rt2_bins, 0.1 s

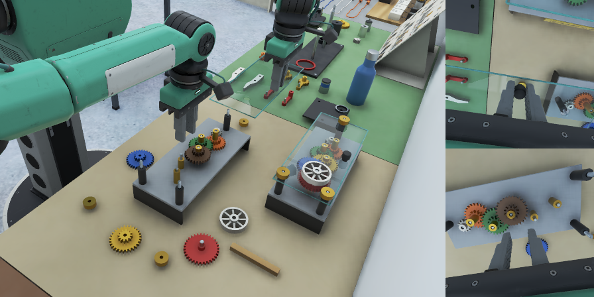R 493 -74 121, -1 0 -100, 0 -100 0, 25. L 579 184 149, 0 0 -100, 0 -100 0, 17. Base. Camera 843 -570 605, -35 67 -65, 85 52 9

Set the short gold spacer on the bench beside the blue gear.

0 133 129 125 128 128 128 196 128 128 128 128 128 128 254 128 128 128
